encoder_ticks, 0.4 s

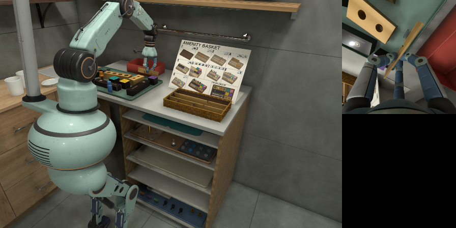R joints -6 46 67 0 66 8, 578 70 901, -13 0 -99, 99 -4 -13, 1, tips 0 -11 146, 7 4 146, -5 4 147. Torso joints 265. Base. Camera -613 -718 1390, 77 40 -50, 47 -88 2
1976,2572,2805,2048,2803,2144,1,0,-11,146,7,4,146,-5,4,147,265,0,0,2048

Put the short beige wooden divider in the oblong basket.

2000,2539,2852,2051,2786,2170,0,0,0,142,-7,-4,138,9,-6,137,265,0,0,2048
